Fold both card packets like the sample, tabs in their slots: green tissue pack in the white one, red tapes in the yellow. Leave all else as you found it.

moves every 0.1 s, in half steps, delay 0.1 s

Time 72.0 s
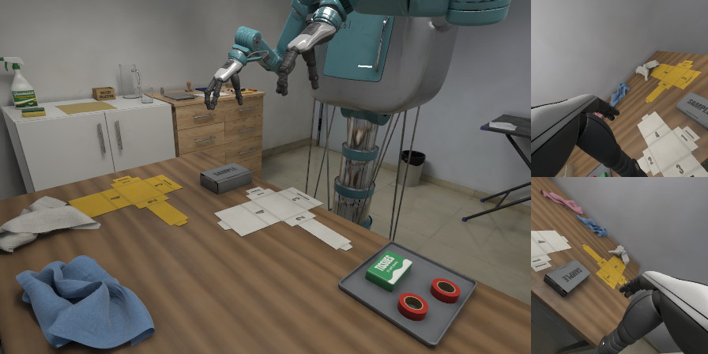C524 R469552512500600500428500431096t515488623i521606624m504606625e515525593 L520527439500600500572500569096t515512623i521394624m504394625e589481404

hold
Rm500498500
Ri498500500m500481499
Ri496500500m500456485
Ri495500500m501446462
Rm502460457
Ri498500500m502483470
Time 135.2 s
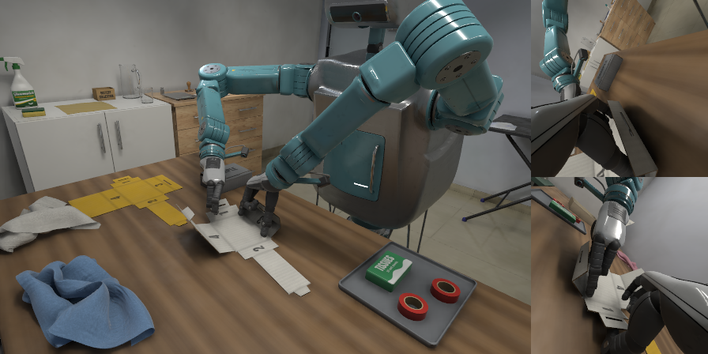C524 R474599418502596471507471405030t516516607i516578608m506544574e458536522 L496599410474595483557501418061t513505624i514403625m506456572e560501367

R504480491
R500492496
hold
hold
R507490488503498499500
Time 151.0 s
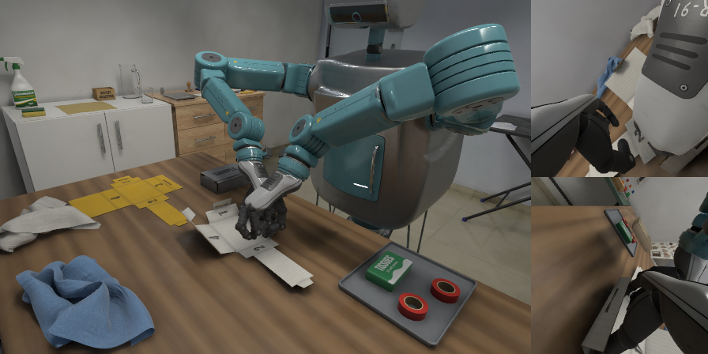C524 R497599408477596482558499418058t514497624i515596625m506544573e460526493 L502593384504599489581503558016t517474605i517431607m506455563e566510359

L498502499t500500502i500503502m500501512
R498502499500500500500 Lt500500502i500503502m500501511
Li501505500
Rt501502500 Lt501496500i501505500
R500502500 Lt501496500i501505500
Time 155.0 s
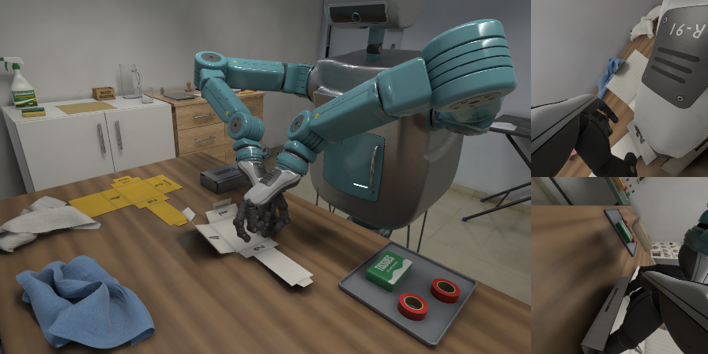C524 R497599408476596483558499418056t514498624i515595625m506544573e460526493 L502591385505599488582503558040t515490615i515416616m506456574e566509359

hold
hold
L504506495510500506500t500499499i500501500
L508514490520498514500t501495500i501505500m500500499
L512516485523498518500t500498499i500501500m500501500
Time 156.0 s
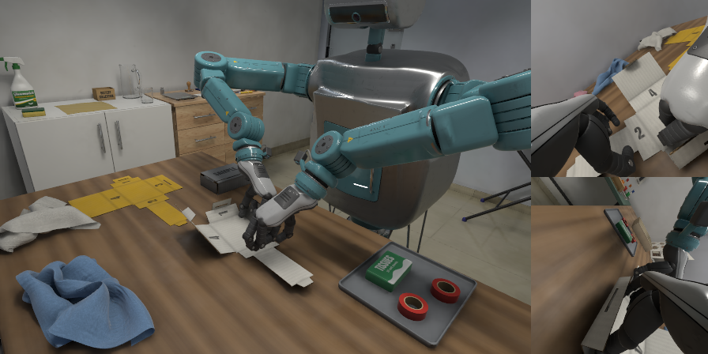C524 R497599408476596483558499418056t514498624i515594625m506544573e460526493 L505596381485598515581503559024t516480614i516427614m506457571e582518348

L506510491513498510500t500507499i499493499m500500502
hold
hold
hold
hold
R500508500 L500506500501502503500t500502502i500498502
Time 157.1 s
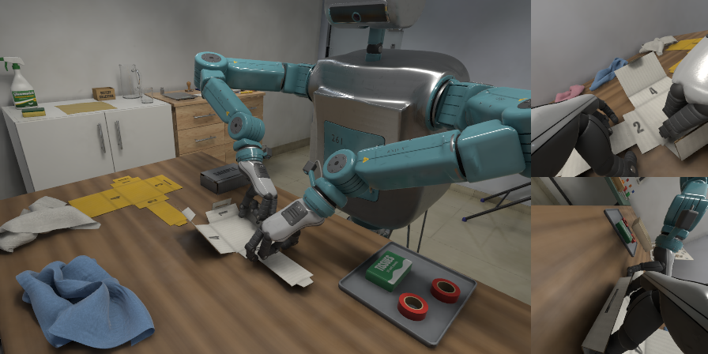C524 R497599408476596482558499418056t513497624i515594625m506544573e460526493 L506600381479595523580503559038t516490614i515416615m506457574e589525345

hold
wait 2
L496502499501498498500t500497497i500503496
L496506499t501494493i501505493
L496510500i501504493
L497512501t501496496i501504496
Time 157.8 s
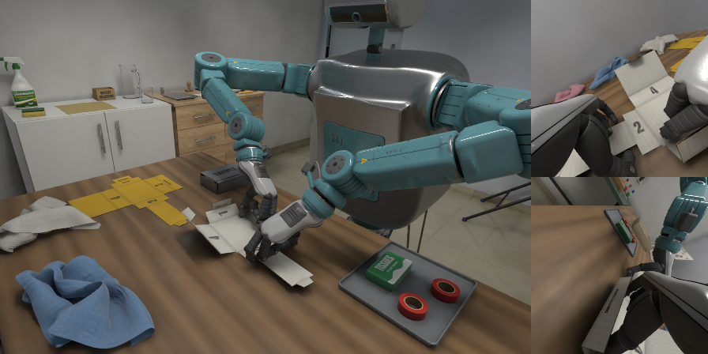C524 R497599408476596482558499418056t513497624i515594625m506544573e460526493 L505601381479595523580503560034t515487611i516420612m506457574e589525345

L497508501t500496498i500504498
L499504502t500496499i500504500
Lt501495499i500499500
Lt500498499i500502499
Lt501496499i501507498m500500498
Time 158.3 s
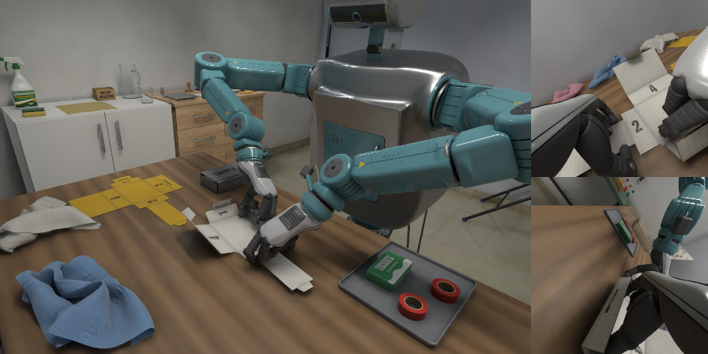C524 R497599408476596482558499418056t513497624i515594625m506544573e460526493 L505603381479595523580503560027t516482607i516423608m506457574e588527345

Lt501493498i502511497m500500497
Lt501492498m500500497
Lm500500497
L500498500498500499500m500500497
L501496498495500496500t500492498m500500497
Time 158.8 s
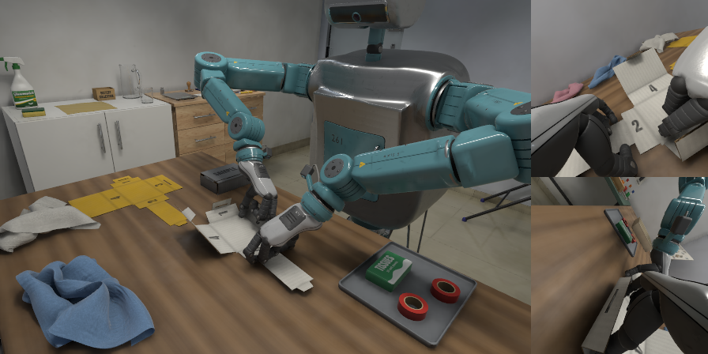C524 R497599408476596482558499419056t513497624i515594625m506544573e460526493 L505603381479595523580503560027t516481607i517423608m506457570e588527345

L498490499488500491500m500500497
L497482503482500486500e461460517
L493478506478500485500m500500497e449454525
L493480508480500486500
L492484510482500486500
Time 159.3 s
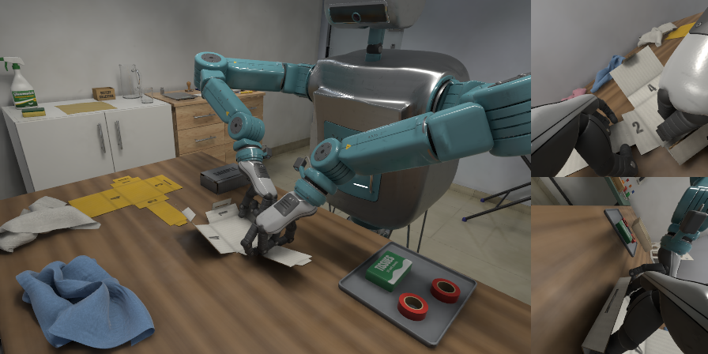C524 R497599408476596482558499418056t513497624i515594625m506544573e460526493 L505599381489599510580503560027t517481607i517423608m506457565e581520348

L492486510484500487500m500499498
L491486512484500487500
L489488513484500487500
L488490515484500487500
L488490515485502488500
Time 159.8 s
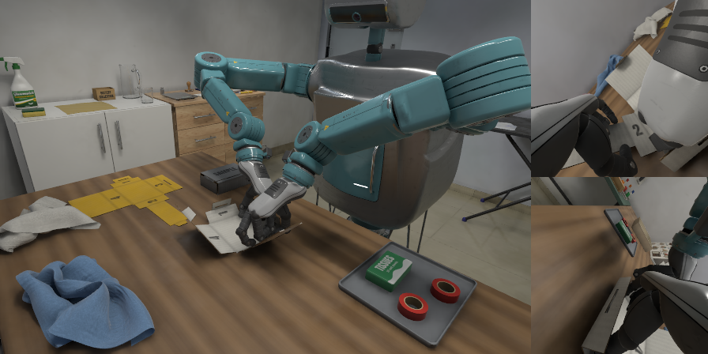C524 R497599408476596482558499418056t513497624i515594625m506544573e460526493 L503595383501600494580503559027t516481607i517423608m506456563e570513355

L490494513488502491500t500496499i500506499
Lt501500500i501500500
L497502503t500501500i500499500
Lt500502501i500498501
Lt499507505i499494506m500501504
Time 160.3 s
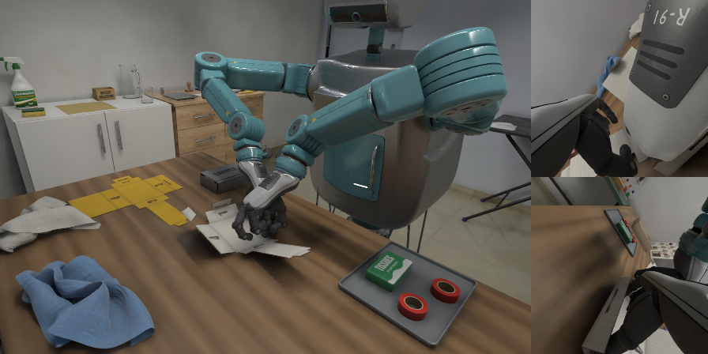C524 R497599408476596482558499418056t513497624i515594625m506544573e460526493 L502594385506599487581503559028t516482607i517422608m506456563e564511359

Lt499508508i499496507m500501507
Li499496506m500501507
Lm500500506
Lt500501501m500500504
Lm500499503
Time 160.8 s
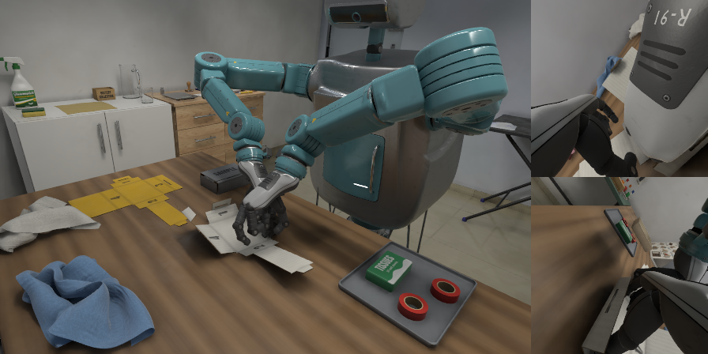C524 R497599408476596482558499418056t513497624i515594625m506544573e460526493 L502594385506599488581503559039t515490615i515416616m506457572e564511359

L506488490
L519466473e535468488
L527450459e555462481
L530444456e564464478
L524456466
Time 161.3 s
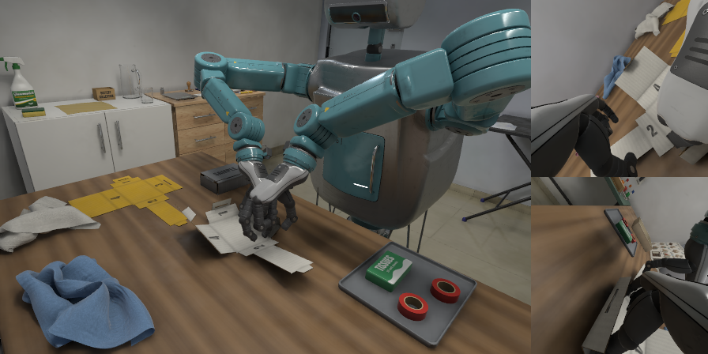C524 R497599408476596482558499418056t513498624i515594625m506544573e460526493 L506586379505599488581503559040t515491615i515416616m506456574e571506357

L511480483
L502496494
hold
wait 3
L496502499
hold
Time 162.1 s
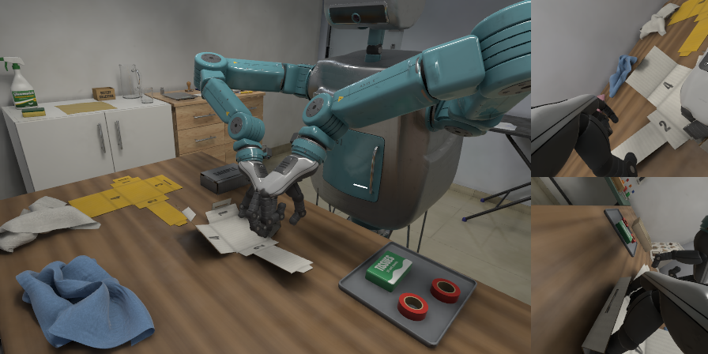C524 R497599408476596482558499418056t513497624i515594625m506544573e460526493 L509582376506599488581503559040t515491615i515416616m506456574e578503354

hold
hold
L506500491501514503500t501494492i501506492
L510500487502528505500t501489491i501511491
L512500481503534508500t501489493i501511493
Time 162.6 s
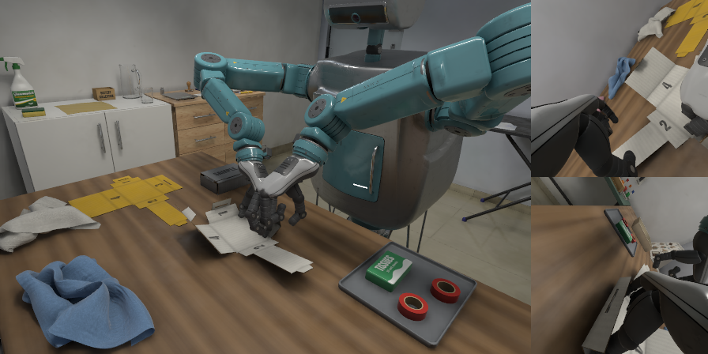C524 R497599408476596482558499418056t513498624i515594625m506544573e460526493 L509582375504599488585503553034t516487611i516420612m506456574e579503354

L511502483505536509500t500501500i500499500
L511502483505536509500t501496498i501504498m500500498
L511502483503534508500t501497499i501503499m500500501e565530476
L509500482504534506500m500500501e564534478
L510502480506536507500t500501500i500501500e559532487
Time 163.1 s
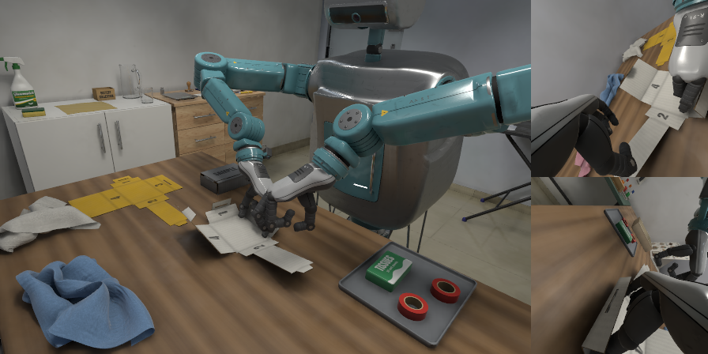C524 R497599408476596482558499418056t513497624i515594625m506544573e460526493 L512582371493599492597509524021t517478606i517429607m506456574e596509346

L510502480506536507500t500497499i500504499m500500498e556528490
L511502483503534508500t500499500i500501500m500501500e550530492
L509500482503534508500t500499500i500503500m500501500e545524494
L511502483506536507500i500498501m500500501e536524497
L510502480506536507500e531524497
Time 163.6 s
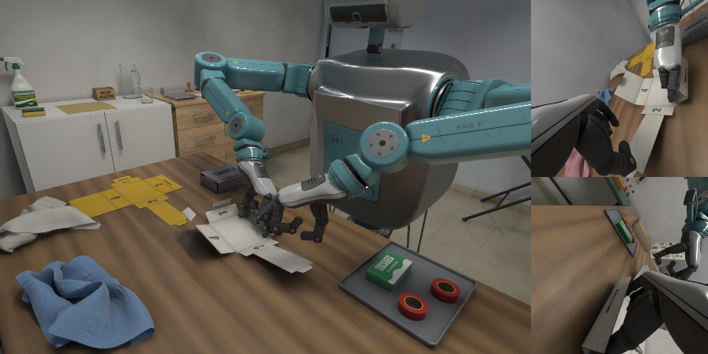C524 R497599408476596482558499418056t513497624i514594625m506544573e460526493 L514582367485599499599515493018t517477606i517432607m506457574e610516344

L510502480503536508500e522524498
L507500481503536508500e516526498
L509502482503536508500e514536497
L508504484503536508500e508540497
L508506486503536508500e499534497
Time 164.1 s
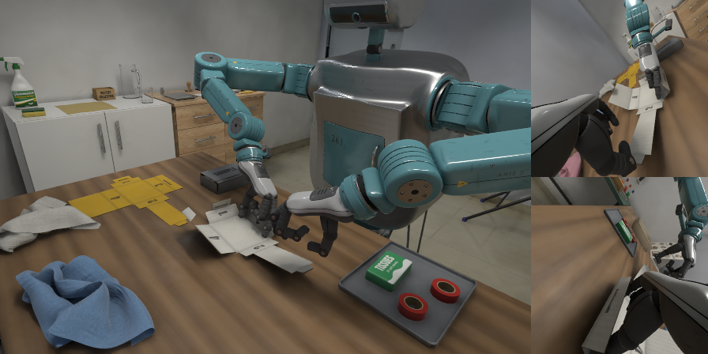C524 R497599408476596482558499418056t513497624i514594625m506544573e460526493 L517582362480598509590522463019t517477606i517429608m506456574e616524343

L505506487505536509500
L506512490505534509500t500502500i499498500
L506542490502524505500
L504570489
L503570493
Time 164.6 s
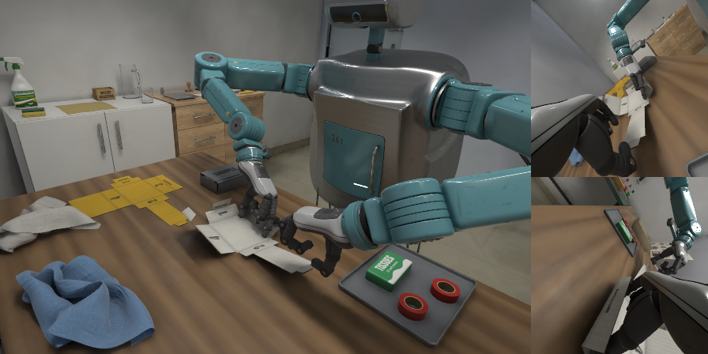C524 R497599408476596482558499418056t513497624i514594625m506544573e460526493 L519588359478596518576529441022t517478606i517428608m506456574e615533342

L501554496500500500500
L501542498
L499538502e489512500
L495526507e487506499
L492510510e492500499
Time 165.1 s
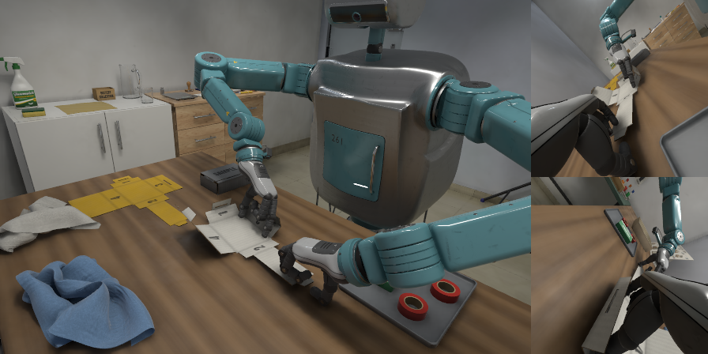C524 R497599408476596482558499418056t513497624i514594625m506544573e460526493 L519601359478596518576529441022t517479606i517427608m506456574e613539342

hold
L497502503
hold
L498502499
hold
L497502501t500500501
L493502506498500499500
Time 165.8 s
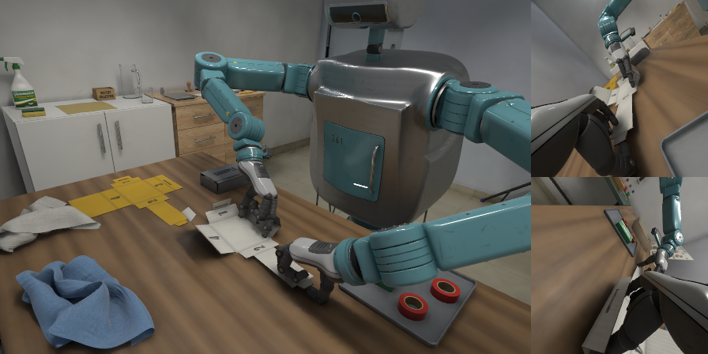C524 R497599408476595482558499418056t513497624i514594625m506544573e460526493 L518601360478596518576529441022t517479606i517427608m506456574e611539342

L492504510493502491500
L493508508485502479500t500499500
L495508502479500472500
L497508501479500472500
L497506501481500477500t500498499e458458503
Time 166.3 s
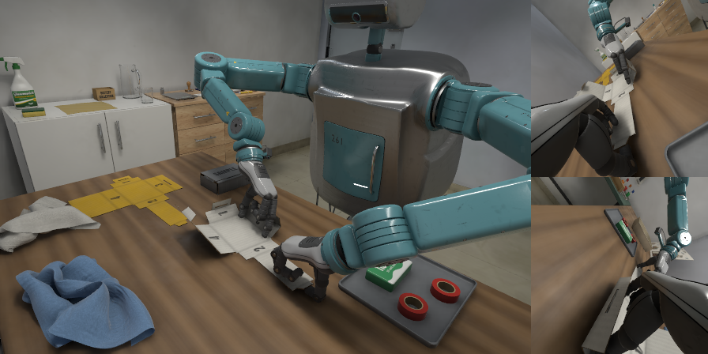C524 R497599408476596482558499418056t513497624i514594625m506544573e460526493 L517603361490599509578513439023t516480607i517428607m506456574e606534342

L496502505485500483500
L493498506488500487500
L492498510492500488500
L490498509495500491500
L491498512496500494500i500499501
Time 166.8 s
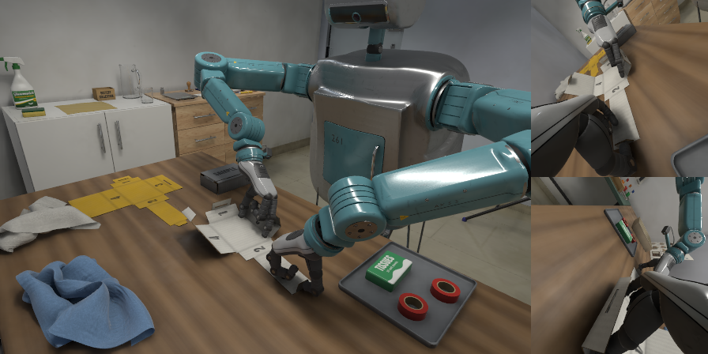C524 R497599408476596482558499418056t513497624i514594625m506544573e460526493 L517603362505600496578493438022t516479607i517428607m506456574e597526343

L492500510498500499500t501498499
L492502510503500503500
L493504508506500507500
L494506504509500510500
L497506503510500513500
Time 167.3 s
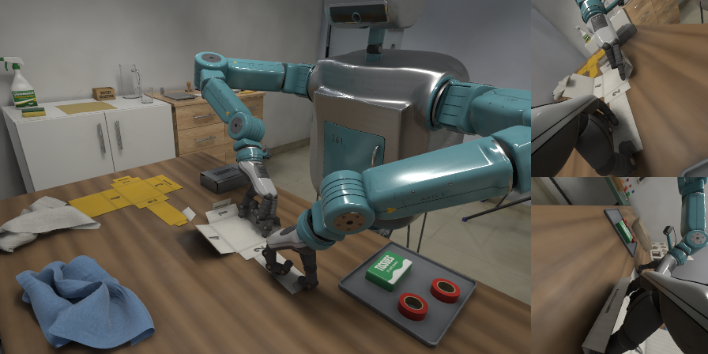C524 R497599408476595482558499418056t513497624i514594625m506544573e460526493 L515603365505600496578494438021t517478606i517428608m506456574e595526343

L499506502510500513500
L500504500507500509500t500501500
hold
L501500496496500494500
L506490491486500482500t500501502
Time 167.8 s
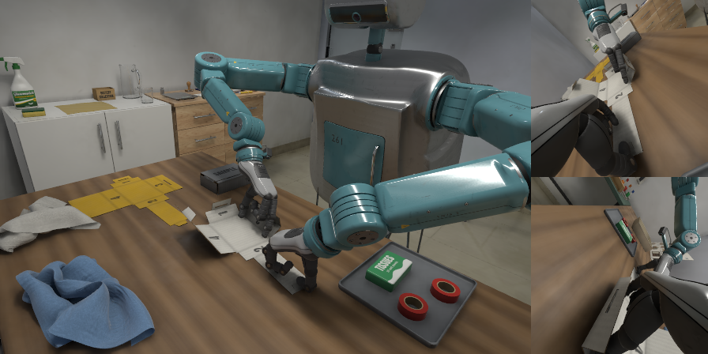C524 R497599408476595482558499418056t513497624i514594625m506544573e460526493 L514603365496600503579505438021t517478605i517427608m506456574e599530342

L505482483487500484500t499504502i499497500
L503476471501500503500t499504501
L501482470516500519500t499505500i499496499e535522494
L498492478520500525500i500497499
L494500487522500526500t500502500
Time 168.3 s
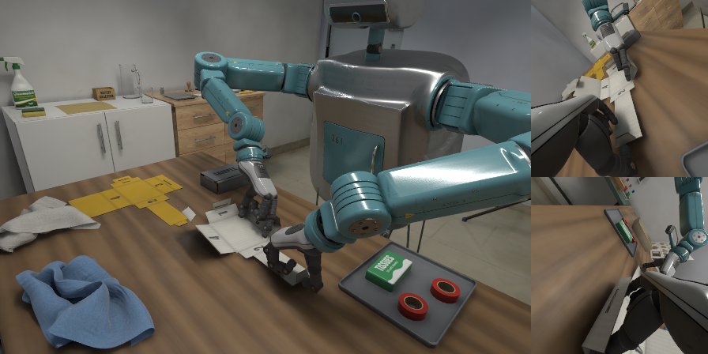C524 R497599408476595482558499418056t513497624i514594625m506544573e460526493 L515599360498600502579502438027t516482607i516424608m506456574e600528342

L494502489521500528500
L495502490517500522500
hold
hold
hold
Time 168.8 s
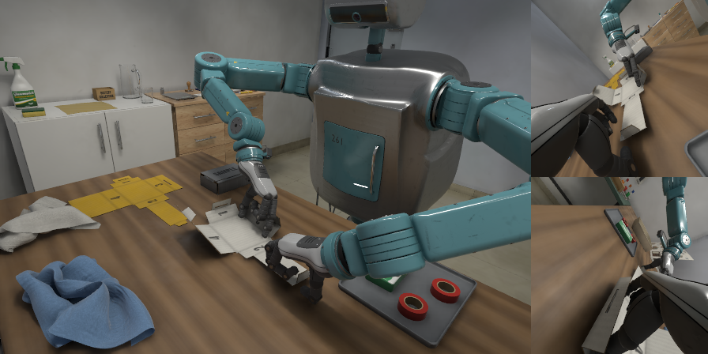C524 R497599408476595482558499418056t513497624i514594625m506544573e460526493 L514598359480596517576526440030t516484607i516422607m506456574e607537342

hold
L492512510501500503500
L485520518
L480518522
L480504524500502500500
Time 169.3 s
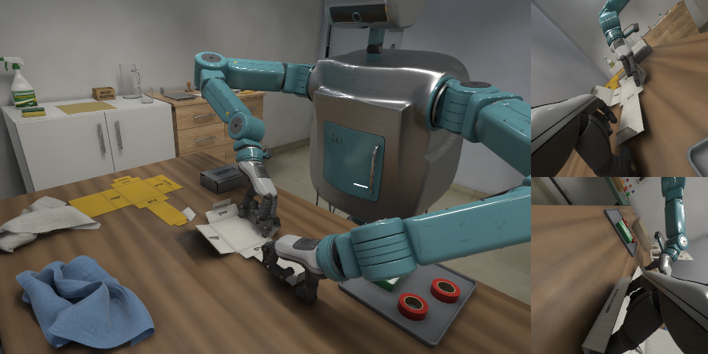C524 R497599408476596482558499418056t513497624i514594625m506544573e460526493 L512601361478596517575528440030t516484607i516422607m506456574e606539342

L488484521503508499500
L492464516503514497500e481482499
L492448516504518495500e477474499
L487438523506518496500e471472502
L481434531507518494500
